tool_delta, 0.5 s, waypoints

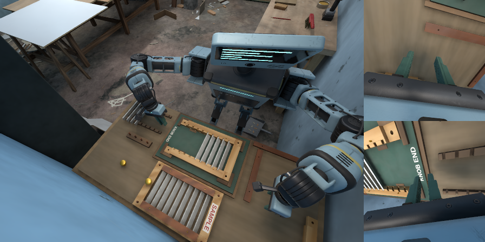R -143 711 466, 29 94 -16, -84 33 43, 16. L 279 669 85, 0 100 -1, 47 1 88, 45. Base. Camera 1675, -5 83 55, 100 6 0

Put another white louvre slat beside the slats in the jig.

R478663468465499500500 L500500500 B500500500
